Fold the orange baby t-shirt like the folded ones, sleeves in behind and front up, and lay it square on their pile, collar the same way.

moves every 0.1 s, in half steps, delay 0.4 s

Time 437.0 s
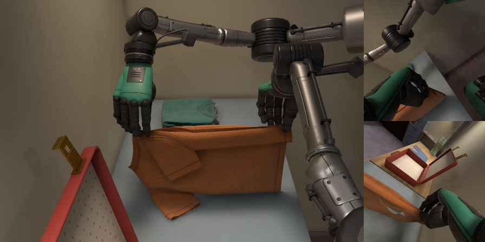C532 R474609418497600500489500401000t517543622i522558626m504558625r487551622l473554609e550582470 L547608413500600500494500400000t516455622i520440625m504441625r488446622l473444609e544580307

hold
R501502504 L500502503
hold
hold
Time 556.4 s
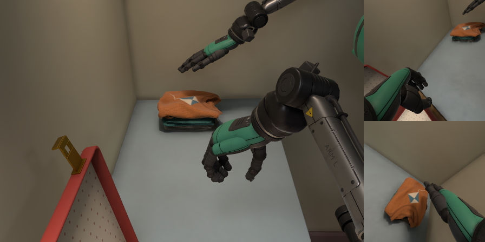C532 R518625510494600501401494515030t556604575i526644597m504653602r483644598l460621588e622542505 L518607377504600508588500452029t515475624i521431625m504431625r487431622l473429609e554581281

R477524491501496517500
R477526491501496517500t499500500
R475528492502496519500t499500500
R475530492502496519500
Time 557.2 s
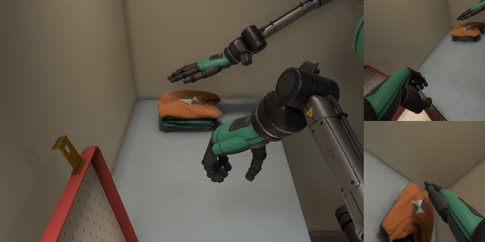C532 R508636506473596502404473509030t555604574i527644597m504653602r483644598l460621588e619555510 L518607377504600508588500452029t515475624i521431625m504431625r487431622l473429609e554581281

R485530497501498514500
R485528497502500512500
R487528500500500510500
R490526500500500510500
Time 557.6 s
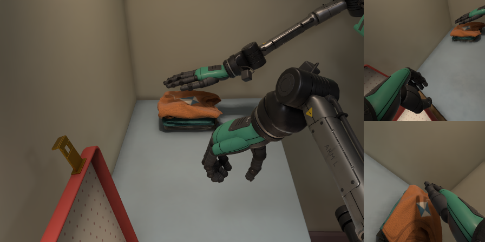C532 R503642505460592503408460506030t555604574i527644597m504653602r483644598l460621588e619567511 L518607377504600508588500452029t515475624i521431625m504431625r487431622l473429609e554581281

R494524499500500510500
R496522498500500510500
R499520498
R500516500
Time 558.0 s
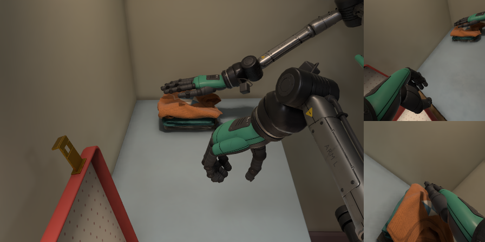C532 R500648505453588503412453505030t555604574i527644597m504653602r483644598l460621588e617574511 L518607377504600508588500452029t515475624i521431625m504431625r487431622l473429609e554581281

R502516499
R502514499
R500514500
R500512500
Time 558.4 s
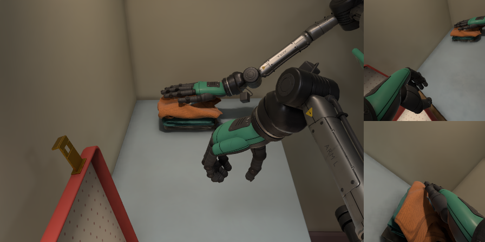C532 R499653504449586503414449505030t555604574i527644597m504653602r483644598l460621588e614577511 L518607377504600508588500452029t515475624i521431625m504431625r487431622l473429609e554581281

R500512500
R500510500
R500508500
R500506500
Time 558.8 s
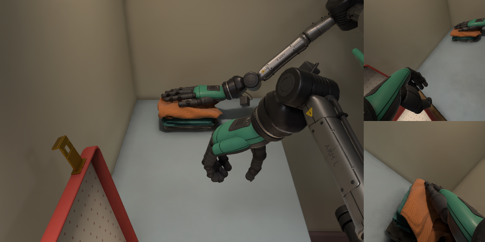C532 R499656504449586503414449505030t555604574i527644597m504653602r483644598l460621588e612576511 L518607377504600508588500452029t515475624i521431625m504431625r487431622l473429609e554581281

R500506500
R500506500
Rt501500501
hold
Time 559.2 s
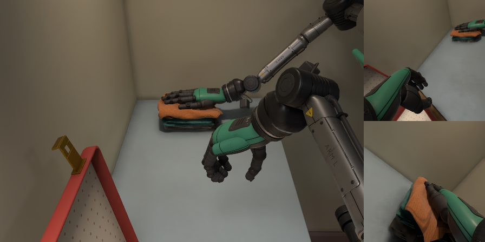C532 R499658504449586503414449505030t555604574i527644597m504653602r483644598l460621587e610576511 L518607377504600508588500452029t515475624i521431625m504431625r487431622l473429609e554581281

hold
hold
Rl500500499
hold
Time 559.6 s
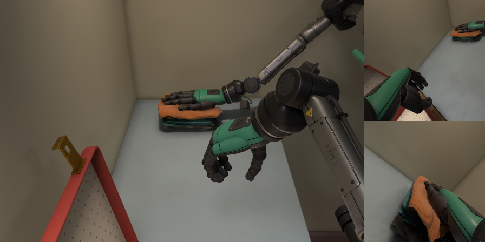C532 R499659504449586503414449505030t556604574i527644597m504653602r483645598l460621587e608576511 L518607377504600508588500452029t515475624i521431625m504431625r487431622l473429609e554581281

Rl500500499
Rt499500500l500503496
hold
Rl499503496
R500502500
R500506500
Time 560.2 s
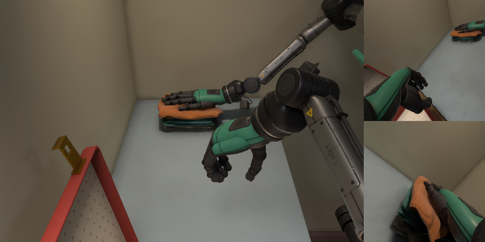C532 R499659504449586503414449505030t555604574i527644597m504653602r483645598l461620589e608576511 L518607377504600508588500452029t515475624i521431625m504431625r487431622l473429609e554581281

R500508500
R502508499
R502508499l500503496
Rt501500500l499503495
Rl499503495
Ri500500499l499503495
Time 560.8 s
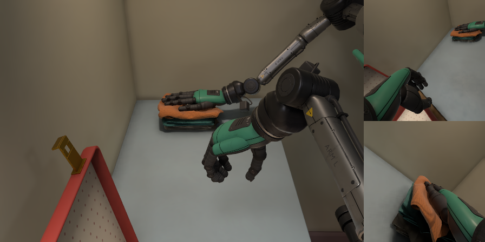C532 R499659504449586503414448505030t555604574i527644597m504653602r483645598l461620588e608576511 L518607377504600508588500452029t515475624i521431625m504431625r487431622l473429609e554581281

Rl500501497
Rl500501496
hold
Rl499502496
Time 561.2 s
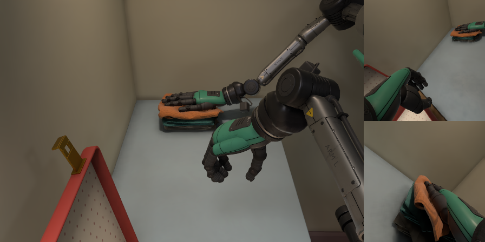C532 R499660504449586503414448505030t556604574i527644597m504653602r483645598l460622587e607576511 L518607377504600508588500452029t515475624i521431625m504431625r487431622l473429609e554581281

Rt500499501i500500501l500501500
hold
Rl500499503
Ri500500499
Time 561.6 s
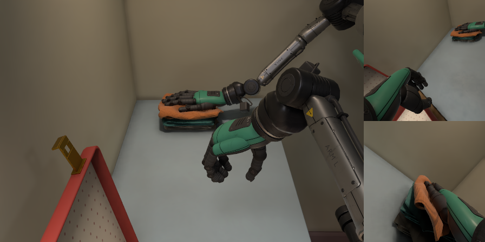C532 R499660504449586503414449505030t556604574i527644596m504653602r483645598l460623584e607576511 L518607377504600508588500452029t515475624i521431625m504431625r487431622l473429609e554581281

Ri500499500
hold
hold
Rt500499501
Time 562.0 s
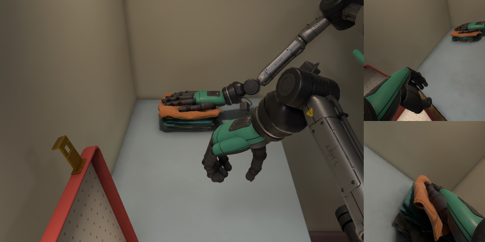C532 R499660504449586503414449506030t555604574i527644597m504653602r483645598l460624584e607576511 L518607377504600508588500452029t515475624i521431625m504431625r487431622l473429609e554581281

Rt499500501
R500500500t499500501
R500494500t498500501
R500486500
R500482500t498500500
R500478500t498501500e514496501
R500476500t500501500e513494503
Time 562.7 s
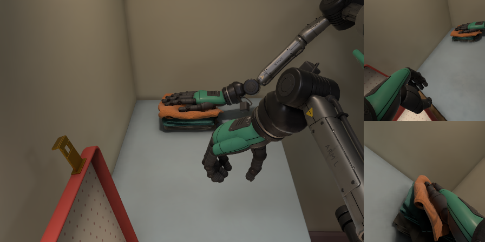C532 R499660504449586503414449505029t554604574i527643597m504653602r483645598l460623585e607576511 L518607377504600508588500452029t515475624i521431625m504431625r487431622l473429609e554581281

R502476499t502500500e514494501
R502476499t503499499e514494504
R500474500
R500476500
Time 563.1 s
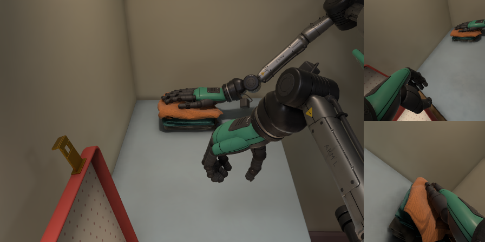C532 R499656504449586503414449505029t552604575i527643597m504653602r483645598l460623585e610576511 L518607378504600508588500452029t515475624i521431625m504431625r487431622l473429609e554581281

R498476501t501500500
R500478500
R504480499
R508480501
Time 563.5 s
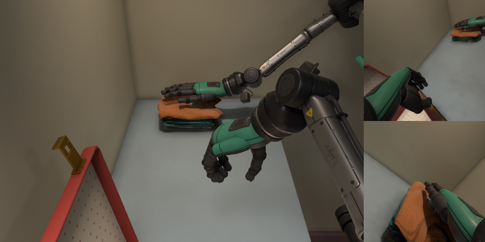C532 R500652504449586503414449505029t554604574i527643597m504653602r483645598l460623585e613574512 L518607377505600508588500452029t515475624i521431625m504431625r487431622l473429609e554582281

R517482502
R531482503500500497500
R545484504
R552486504500500497500
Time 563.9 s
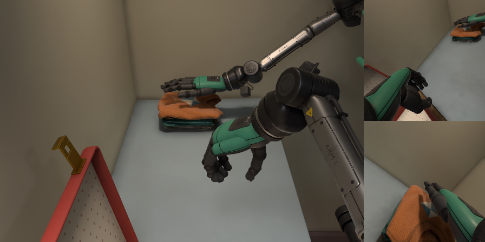C532 R500647504449586503414449505030t555604574i527643597m504653602r483645598l460623585e616574511 L518607377504600508588500452029t515475624i521431625m504431625r487431622l473429609e554581281

R555488504
R555492504500500497500
R552494504
R548498502499498498500
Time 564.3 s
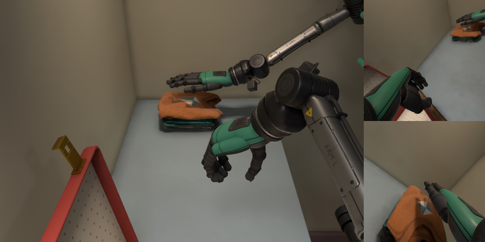C532 R506643505450586504414450505030t555604574i527643597m504653602r483645598l460623585e623572510 L518607377505600508588500452029t515475624i521431625m504431625r487431622l473429609e554581281

R544500503
R542504504499500498500
R539504504
R538506502
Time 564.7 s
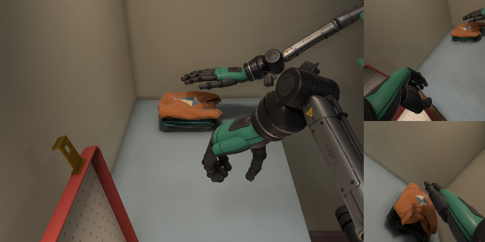C532 R517641506451587504413451505030t555604574i527643597m504653602r483645598l460623585e635570507 L518607377504600508588500452029t515475624i521431625m504431625r487431622l473429609e554581281

R537506503
R535508502
R533508502
R529508504
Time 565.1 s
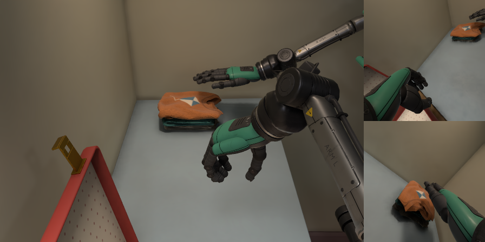C532 R526642506452587503413452505030t555604574i527643597m504653602r483645598l460623585e645572503 L518607377504600508588500452029t515475624i521431625m504431625r487431622l473429609e554581281

R527508504
R525508502
R517506502
hold
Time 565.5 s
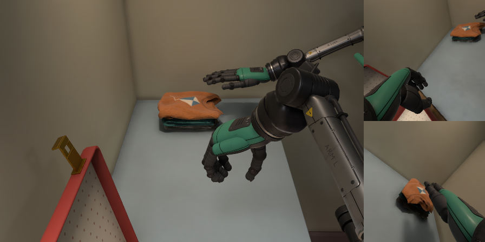C532 R533643506452587503413451505030t555604574i527643597m504653602r483645598l460623585e653577497 L518607377504600508588500452029t515475624i521431625m504431625r487431622l473429609e554581281

hold
R499500498
R489500499
R477498498
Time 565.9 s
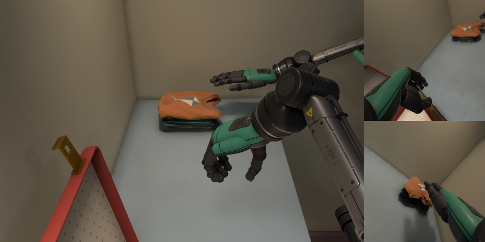C532 R538645507451587503413451505030t555604574i527643597m504653602r483645598l460623585e658581493 L518607377504600508588500452029t515475624i521431625m504431625r487431622l473429609e554581281

R470498499
R469500497
R466498497501500502500
R463498497
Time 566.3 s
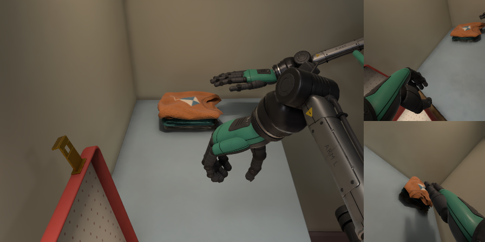C532 R537645507452587503413451505030t555604574i527643597m504653602r483645598l460623585e658581493 L518607377504600508588500452029t515475624i521431625m504431625r487431622l473429609e554581281

R462498498
R462498498
R461500496
R461500496500500503500
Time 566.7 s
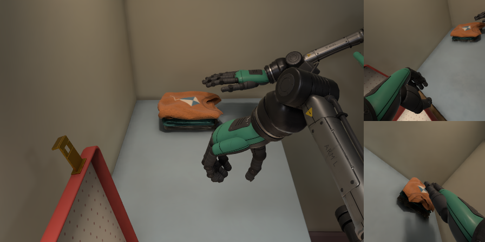C532 R531645506451587503413451505030t555604574i527643597m504653602r483645598l460623585e651578499 L518607377504600508588500452029t515475624i521431625m504431625r487431622l473429609e554581281

R461498496
R461498496
R461500496
R461500496
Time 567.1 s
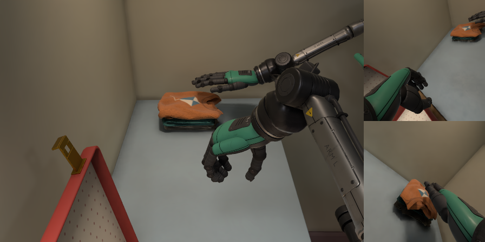C532 R523645506451587503413451505030t555604574i527643597m504653602r483645598l460623585e642576504 L518607377504600508588500452029t515475624i521431625m504431625r487431622l473429609e554581281

R459504498
R458510496501500502500
R458516496
R461518496500500503500
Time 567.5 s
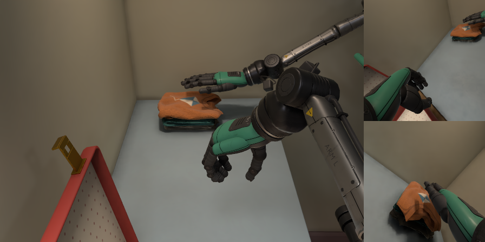C532 R514645505450587503413450505030t555604574i527643597m504653602r483645598l460623585e633575508 L518607377504600508588500452029t515475624i521431625m504431625r487431622l473429609e554581281

R469520497e454498507
R477522498e455492506
R486522499
R493522498
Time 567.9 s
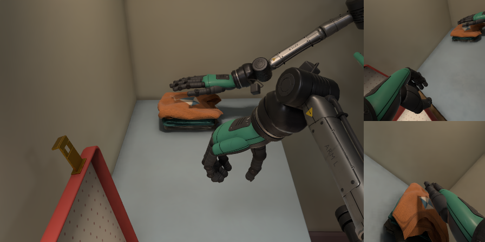C532 R505647505450586503414450505030t555604574i527643597m504653602r483645598l460623585e623576510 L518607377504600508588500452029t515475624i521431625m504431625r487431622l473429609e554581281

R497520500501500502500
R499522498
R498522501
R498522501
